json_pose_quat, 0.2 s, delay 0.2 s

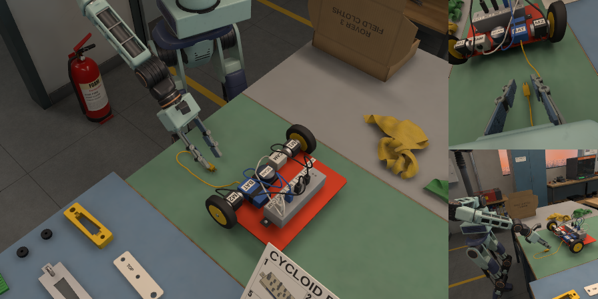R 536 -193 59, 61 29 -74, 43 -90 -1, 40. Base. Camera 1275 -473 1029, -59 26 -77, 43 90 -2
{"arm": {"position": [0.536, -0.193, 0.059], "rotation": [0.081, -0.911, -0.203, -0.351], "gripper": 0.040}, "base": [0.000, 0.000, 0.000]}

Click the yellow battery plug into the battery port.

{"arm": {"position": [0.535, -0.194, 0.054], "rotation": [0.081, -0.910, -0.202, -0.352]}}
